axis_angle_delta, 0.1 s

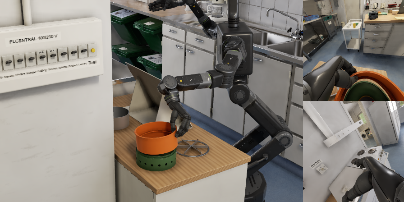R 450 -345 1264, 60 73 -33, 78 -62 5, 96, tips 15 -12 123, 21 106 124, 4 106 125, -13 107 122, -28 104 102. L 352 831 946, 26 43 -86, 89 -45 4, 0, tips 16 -40 124, 22 -52 125, 4 -51 125, -13 -47 120, -28 -49 109. Base. Camera 416 2568 1782, 2 -93 -37, -100 -3 1

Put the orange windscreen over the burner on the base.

right position: 0.0 0.0 0.0; rotation: 0.94 -0.35 -0.07 0.1
left position: -0.1 0.0 -0.5; rotation: -0.34 -0.94 0.00 2.2; thumb: 0.1 -2.8 -1.4; index: -0.2 1.7 -0.8; middle: 0.1 0.6 -0.3; ring: 0.1 0.4 -0.2; little: 0.0 -0.1 0.0
base: 0.0 0.0 0.0
